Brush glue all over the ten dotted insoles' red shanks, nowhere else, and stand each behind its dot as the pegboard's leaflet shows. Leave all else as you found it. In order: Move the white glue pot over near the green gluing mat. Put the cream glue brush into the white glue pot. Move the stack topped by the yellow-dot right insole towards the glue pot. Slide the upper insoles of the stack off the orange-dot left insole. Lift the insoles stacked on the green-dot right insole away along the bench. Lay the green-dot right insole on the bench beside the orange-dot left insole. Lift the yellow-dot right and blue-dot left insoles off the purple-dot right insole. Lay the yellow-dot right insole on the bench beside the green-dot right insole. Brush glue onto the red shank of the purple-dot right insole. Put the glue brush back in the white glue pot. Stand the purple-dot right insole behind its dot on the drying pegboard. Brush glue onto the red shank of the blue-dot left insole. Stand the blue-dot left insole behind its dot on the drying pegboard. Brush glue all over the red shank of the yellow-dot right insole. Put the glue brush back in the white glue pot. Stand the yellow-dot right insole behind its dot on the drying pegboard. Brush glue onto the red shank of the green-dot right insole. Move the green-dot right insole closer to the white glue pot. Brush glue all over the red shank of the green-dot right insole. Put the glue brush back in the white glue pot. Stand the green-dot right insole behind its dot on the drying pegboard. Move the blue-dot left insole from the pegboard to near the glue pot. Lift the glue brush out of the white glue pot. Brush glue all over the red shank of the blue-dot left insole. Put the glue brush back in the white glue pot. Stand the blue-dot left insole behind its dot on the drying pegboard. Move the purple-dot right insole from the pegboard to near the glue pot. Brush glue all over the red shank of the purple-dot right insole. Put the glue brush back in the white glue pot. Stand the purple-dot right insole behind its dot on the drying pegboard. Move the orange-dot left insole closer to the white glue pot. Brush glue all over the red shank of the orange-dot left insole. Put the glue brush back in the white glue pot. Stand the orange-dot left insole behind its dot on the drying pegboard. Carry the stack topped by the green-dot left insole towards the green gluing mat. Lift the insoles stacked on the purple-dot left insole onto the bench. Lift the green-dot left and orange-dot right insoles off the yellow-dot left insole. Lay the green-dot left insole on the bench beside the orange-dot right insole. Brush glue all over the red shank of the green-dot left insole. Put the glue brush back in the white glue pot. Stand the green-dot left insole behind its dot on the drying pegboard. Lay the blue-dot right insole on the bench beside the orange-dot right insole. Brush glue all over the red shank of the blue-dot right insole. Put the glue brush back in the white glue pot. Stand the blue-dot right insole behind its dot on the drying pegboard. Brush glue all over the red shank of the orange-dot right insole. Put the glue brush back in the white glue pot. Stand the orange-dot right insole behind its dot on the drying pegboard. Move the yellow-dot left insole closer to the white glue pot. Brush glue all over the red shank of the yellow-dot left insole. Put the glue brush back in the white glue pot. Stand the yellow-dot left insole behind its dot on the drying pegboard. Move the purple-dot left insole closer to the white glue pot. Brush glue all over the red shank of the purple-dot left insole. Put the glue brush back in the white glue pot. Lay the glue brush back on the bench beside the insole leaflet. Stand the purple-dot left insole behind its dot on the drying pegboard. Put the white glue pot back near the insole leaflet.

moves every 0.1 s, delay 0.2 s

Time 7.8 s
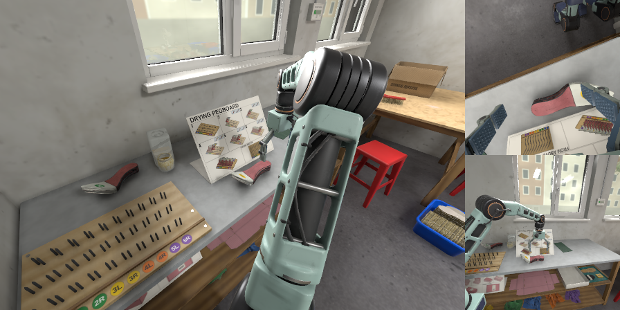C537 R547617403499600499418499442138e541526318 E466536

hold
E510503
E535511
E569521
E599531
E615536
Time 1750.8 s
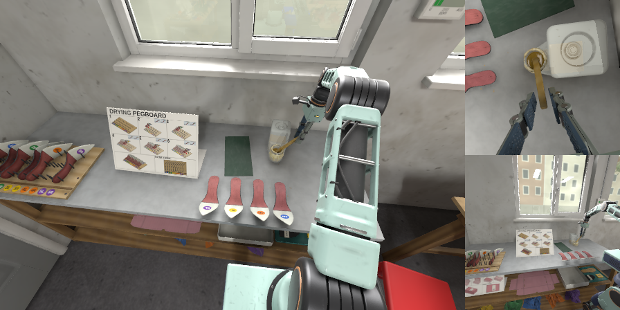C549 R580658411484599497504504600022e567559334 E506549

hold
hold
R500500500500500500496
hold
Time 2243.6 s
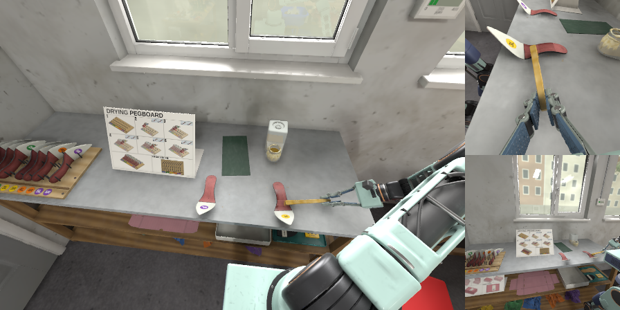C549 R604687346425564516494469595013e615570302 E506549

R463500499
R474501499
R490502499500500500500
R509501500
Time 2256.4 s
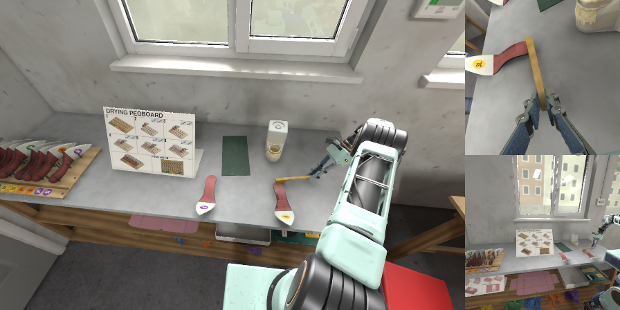C549 R596685375442579480494521598013e591586329 E506549

hold
hold
R498500485502500500500
R495499474e498473493
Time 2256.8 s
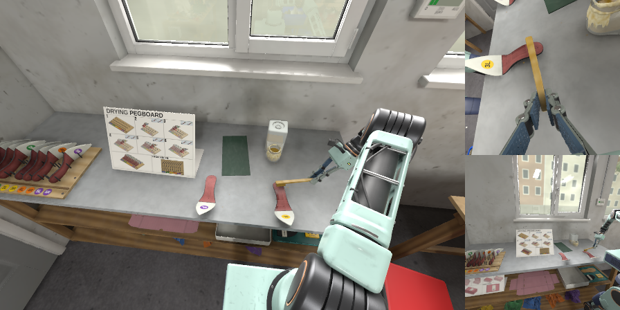C549 R595683370442579481494519598013e591575328 E506549

R496500483
R498503499498500500500
R500505512496500500500
R501504518497500499500
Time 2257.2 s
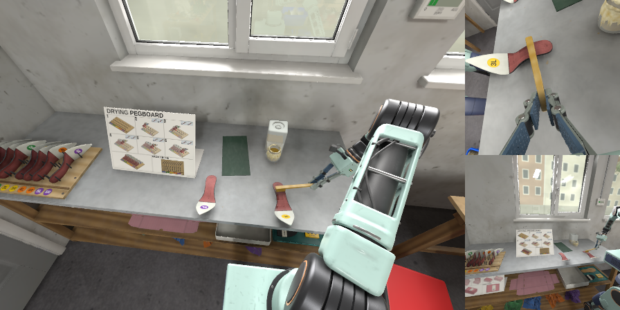C549 R594683364442580482494518598013e591568326 E506549

R505504519498500499500
R509504518499500499500
R508504516
R503503514
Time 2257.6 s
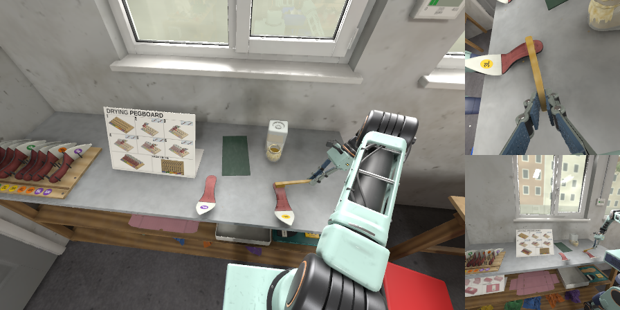C549 R595684370443580479494522597013e590577329 E506549

R501503514
R500502511501500500500
R497496494
R493489475501500500500
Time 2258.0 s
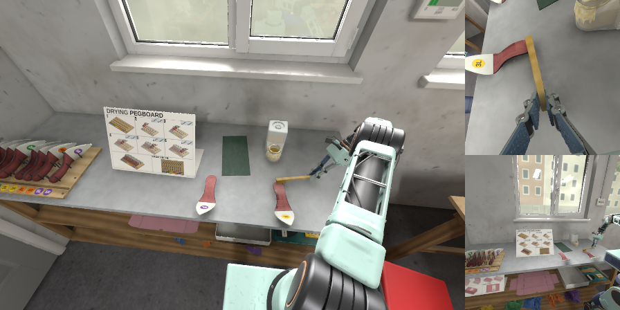C549 R597686377444580478494522597013e591586330 E506549

R493488463503500500500
R494493462504500500500
R496499480
R498503501498499499500
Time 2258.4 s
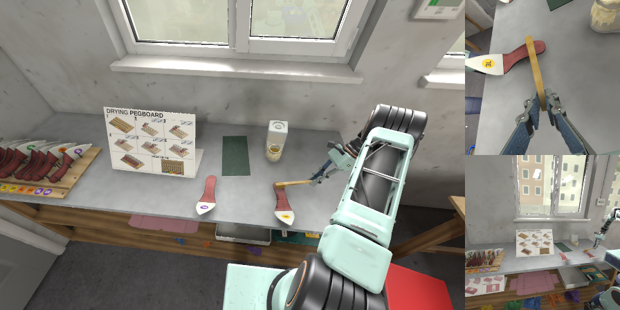C549 R594683366444581482495518598013e590572328 E506549

R500505514496499499500
R501505518497499499500
R506504519498500499500
R510504519
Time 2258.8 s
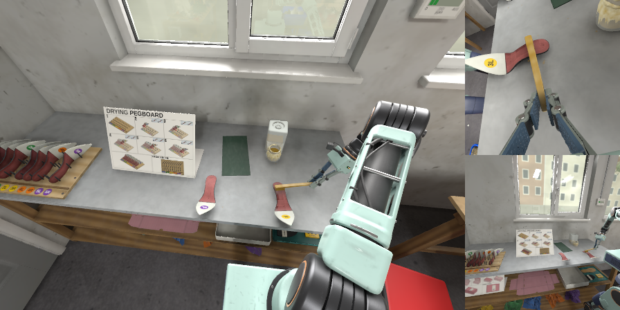C549 R594684366445581479494521598013e589570328 E506549

R508504516
R503503514500500500500
R500503514501500499500
R499502510
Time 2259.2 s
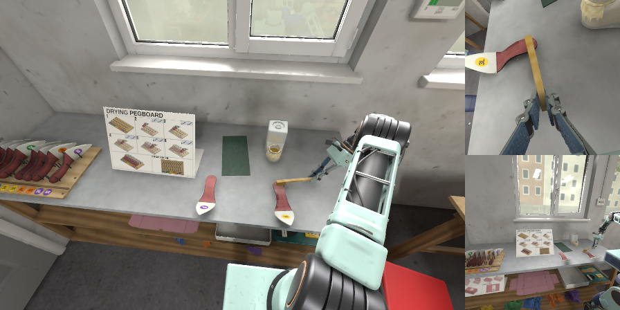C549 R596685374445581478494522597013e590581330 E506549

R497495493
R494489475501500500500
R494489464503500500500
R494493463504500500500
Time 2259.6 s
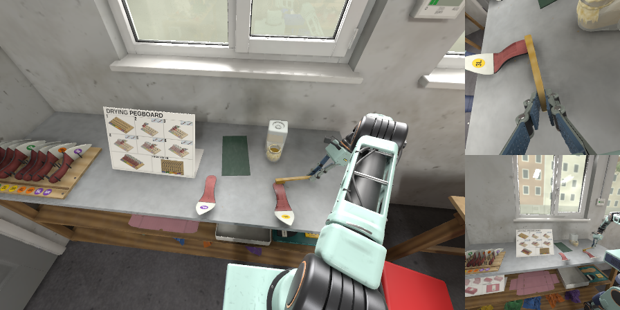C549 R596685375446581478494522597013e589582330 E506549

R496499479
R498503501498499500500
R500506515495499500500
R501505519
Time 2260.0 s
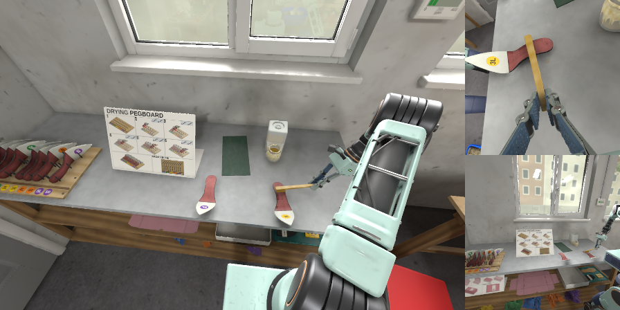C549 R594682363446583483495516599013e589564326 E506549

R506504519498500499500
R510504518
R508504517500500499500
R503503515
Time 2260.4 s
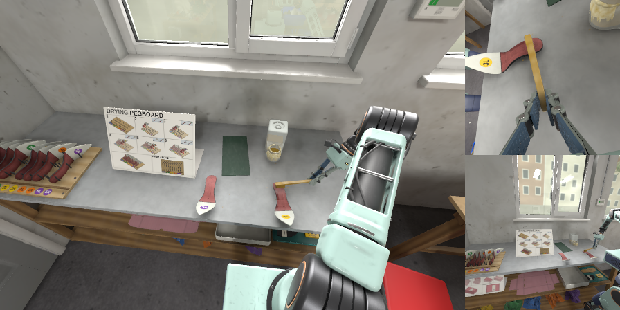C549 R595684370447582478494522597013e588574330 E506549

R500503513
R499502510501500500500
R497496494
R494489476
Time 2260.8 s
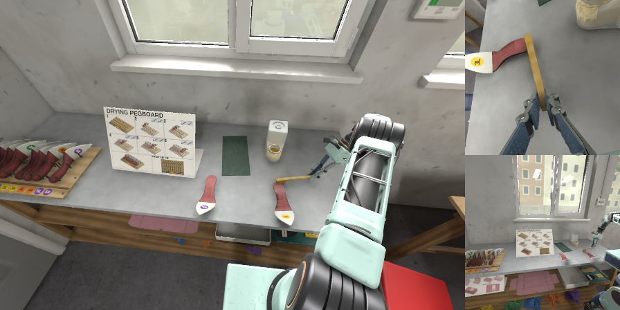C549 R596686377447582478494522597013e589583331 E506549

R493488463503501500500
R494493462505500500500
R497499480502499500500
R499503500497499500500
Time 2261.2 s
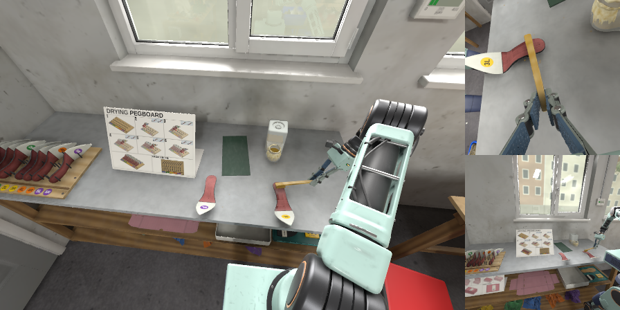C549 R594682366447583482495518598013e588569328 E506549

R499505514495499499500
R501505519497500499500
R506504519499500499500
R510504518499500499500
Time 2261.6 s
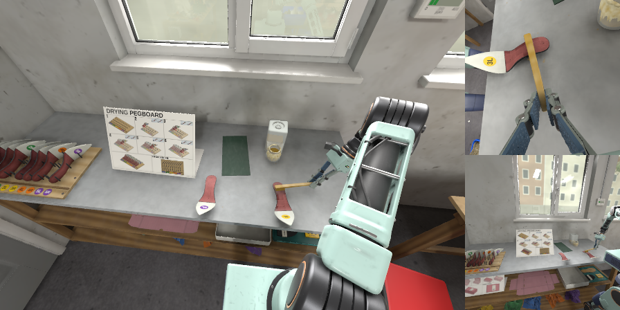C549 R593683366448583479494521598013e587568328 E506549

R508504517
R503504515
R500503513
R499502510502501500500
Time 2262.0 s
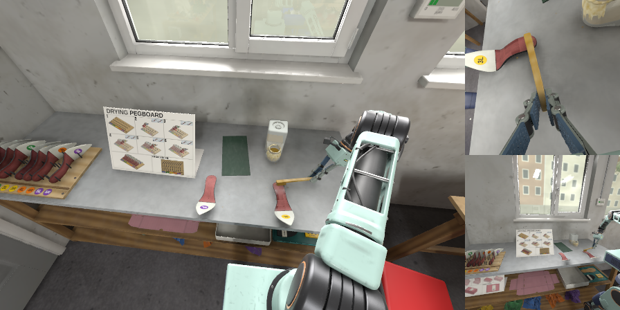C549 R596685374449583477494523597013e588578331 E506549

R497496494
R494489475501500500500
R493488464503500500500
R494493463504500500500
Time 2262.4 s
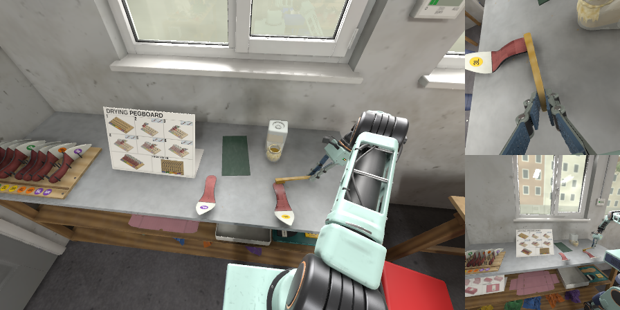C549 R595685374449583479495521598013e588579331 E506549

R497499479501499500500
R499503500497499500500
R500506515496499499500
R501505519497500499500
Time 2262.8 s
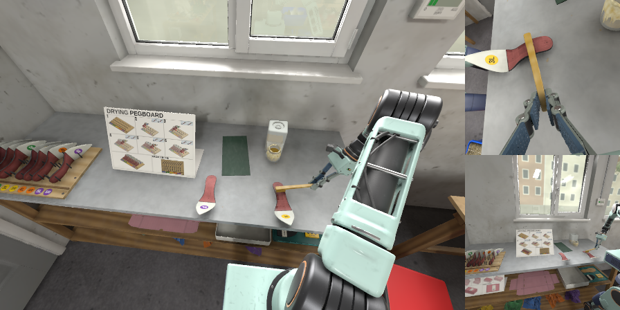C549 R594682363449584482494517598013e588562326 E506549

R505504519498500499500
R510504518499500499500
R508504517
R503503515
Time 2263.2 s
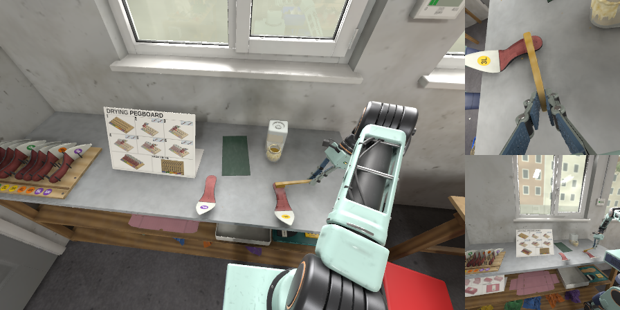C549 R595684371451584478494522597013e587571330 E506549

R500503513
R499502510501500499500
R497495494502500500500
R495488479503500500500
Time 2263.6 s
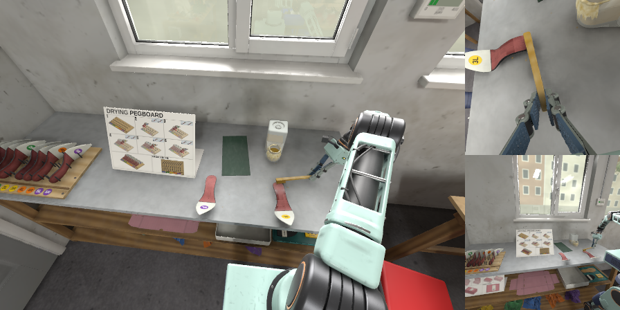C549 R596686377451584478494522597013e587580332 E506549

R496490481
R498496492
hold
hold
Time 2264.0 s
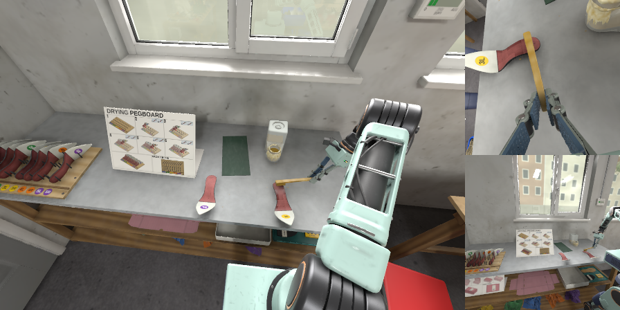C549 R595682371451585481494519598013e586569330 E506549

R498500488501500501500
R495501478
R496502484
R498503499499500500500
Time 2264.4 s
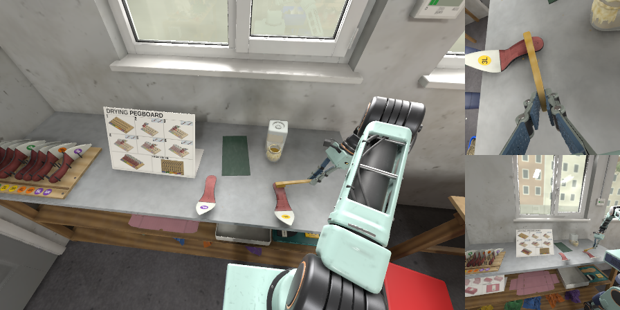C549 R594683369451585480494519598013e586568328 E506549

R500505511497500500500
R500505518497500499500
R500504520498500499500
R500504519498500499500
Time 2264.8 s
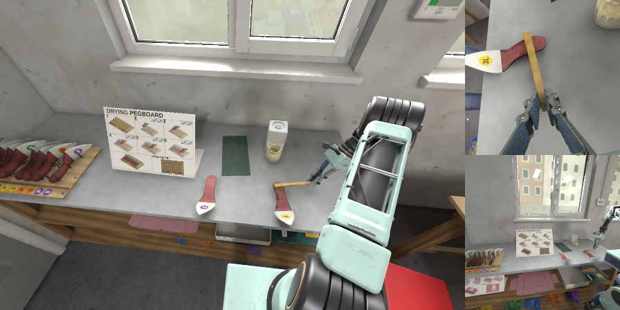C549 R593684368451584479494521598013e586568329 E506549

R501504519500500499500
R501503517502500499500
R500497501503500500500
R499491482503500500500
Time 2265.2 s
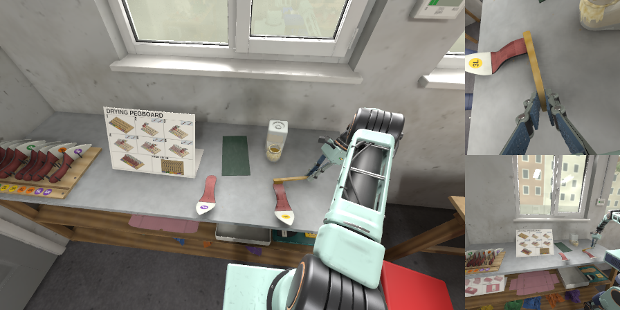C549 R593686377452585477494523597013e585577332 E506549

R500489467503500500500
R500493463
R500499480
R500503500498500500500
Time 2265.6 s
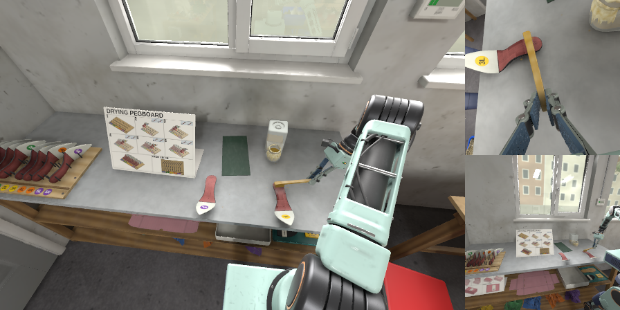C549 R594683368452586481494518598013e585567329 E506549

R499505514497499499500
R500505519497499499500
R500505519498500499500
R500505519499500499500
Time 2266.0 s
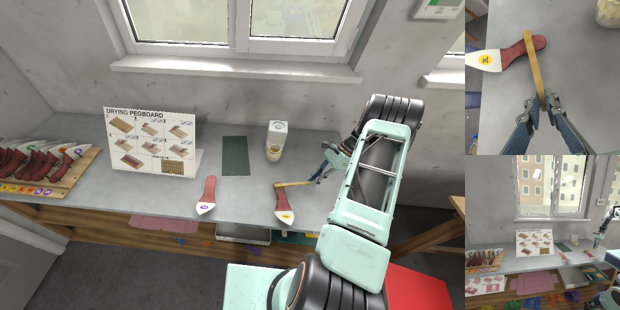C549 R593684368453586478494521598013e585566329 E506549

R500504520
R500503517502501499500
R500497500503501500500
R499490481503500500500
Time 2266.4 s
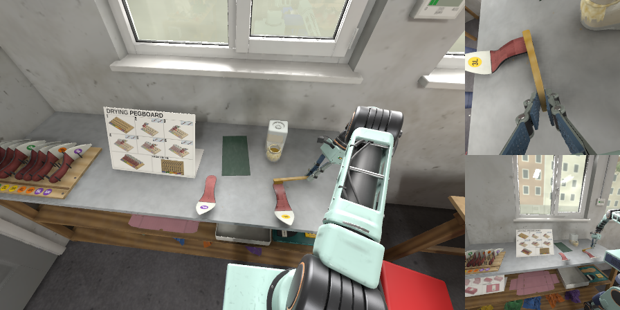C549 R593686377454586477494523597013e584576332 E506549

R500490468
R500493464501500500500
R501499480
R500503500498499500500
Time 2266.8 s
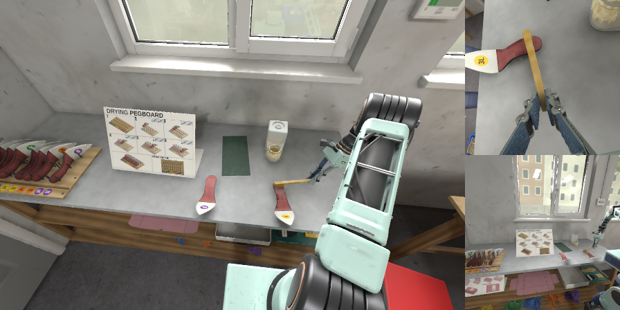C549 R593683370454587481494519598013e584566329 E506549

R499506514
R499505519497500499500
R500504519498500499500
R501504519499500499500
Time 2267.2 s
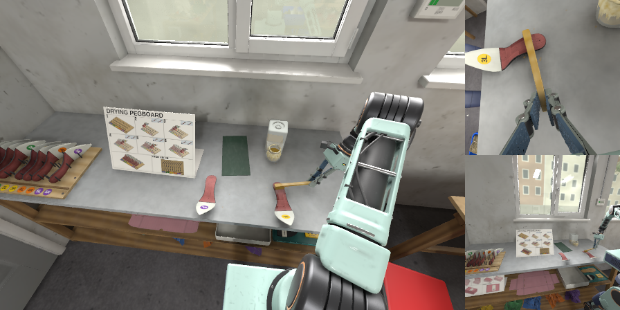C549 R593684367454587479494520598013e584565329 E506549

R501505520
R500503517502500499500
R499497501503500500500
R499490482503500500500
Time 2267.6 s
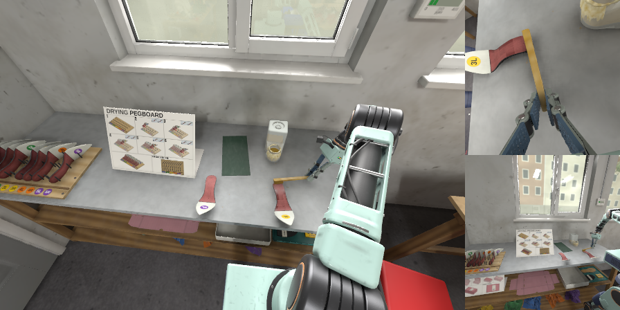C549 R593686377456587477494523597013e583575332 E506549

R500489467502500500500e498463489
R500493464501500500500e498469489
R500499480
R500503500498500500500
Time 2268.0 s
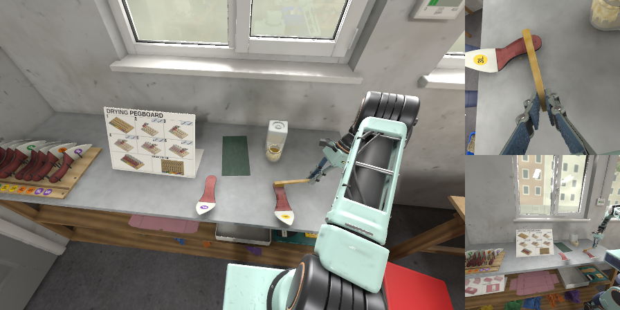C549 R593683368456588481494519598013e583565330 E506549

R500505513497499499500
R500506519497499499500
R500505520498500499500
R500505519499500499500
